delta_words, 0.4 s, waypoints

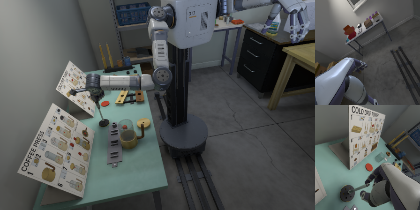R -388 621 809, 1 100 -1, -43 1 90, 8, tips 16 30 124, 15 64 125, 7 43 70, -10 40 62, -22 39 56. L 401 232 637, 0 100 0, -43 0 90, 96, tips 15 12 123, 21 -106 124, 4 -106 125, -13 -107 122, -28 -104 102. Base. Camera 776, -5 63 78, 100 8 0

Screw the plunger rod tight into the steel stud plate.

R right 0 ccw 51 close 1t500500500i500500500m500501503r500500504l500500503 L left 1 B500500500
